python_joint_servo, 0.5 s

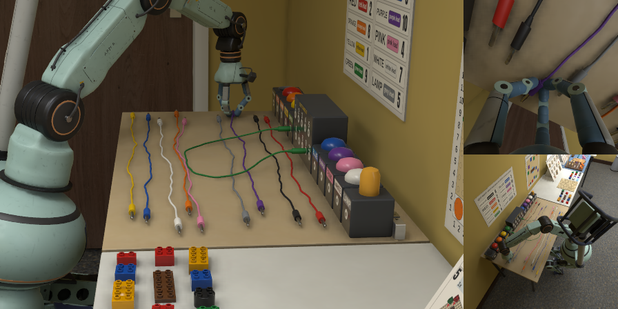R joints -25 30 73 -9 64 -137, 553 235 754, 3 -3 -100, -97 26 -4, 7, tips 0 -13 145, 8 8 143, -4 8 142. Torso joints 26. Base. Camera -372 -1710 1292, 41 86 -29, 90 -43 1
arm.servo_j([-0.442, 0.517, 1.266, -0.156, 1.123, -2.386])
arm.gripper.move(0.007)
arm.move_thumb(0.000, -0.013, 0.145)
arm.move_index(0.008, 0.008, 0.143)
arm.move_middle(-0.004, 0.008, 0.142)
torso.move(0.026)
base.move(0.000, 0.000, 0.000)

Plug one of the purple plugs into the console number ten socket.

arm.servo_j([-0.363, 0.356, 1.316, -0.117, 1.224, -2.279])
arm.gripper.move(0.005)
arm.move_thumb(0.000, 0.008, 0.133)
arm.move_index(-0.011, -0.007, 0.128)
arm.move_middle(0.010, -0.006, 0.130)
